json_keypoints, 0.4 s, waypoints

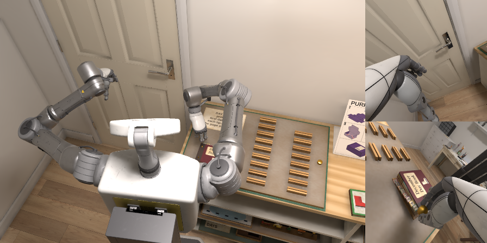R 556 -95 115, 1 1 -100, -93 -37 -1, 18, tips 16 33 134, 26 69 135, 7 67 134, -11 46 61. L 585 336 396, 0 0 -100, -100 0 0, 104, tips 9 10 133, 25 -112 135, 7 -113 135, -11 -113 131. Base. Camera -467 -243 1523, 61 14 -78, 15 -99 -6
{"right": {"points": [554.8, -96.4, 235.0, 573.4, -88.1, 115.2, 538.1, -102.2, 114.8], "thumb": [15.7, 33.5, 134.3], "index": [25.9, 68.7, 135.4], "middle": [6.5, 66.7, 134.4], "ring": [-10.7, 46.3, 60.6]}, "left": {"points": [585.5, 336.4, 516.1, 523.2, 336.3, 396.3, 646.9, 336.3, 395.9], "thumb": [8.8, 9.9, 133.1], "index": [24.9, -112.5, 134.8], "middle": [6.5, -112.5, 135.3], "ring": [-11.4, -113.2, 131.3]}, "base": [0.0, 0.0, 0.000]}

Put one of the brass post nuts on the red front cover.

{"right": {"points": [533.7, -98.0, 235.5, 537.2, -87.1, 115.5, 530.1, -108.9, 115.5], "thumb": [15.7, 40.5, 132.3], "index": [25.0, 64.0, 134.3], "middle": [6.5, 64.1, 133.7]}, "left": {"points": [585.1, 337.1, 516.9, 523.0, 337.0, 397.0, 646.7, 337.1, 396.8]}, "base": [0.0, 0.1, 0.000]}
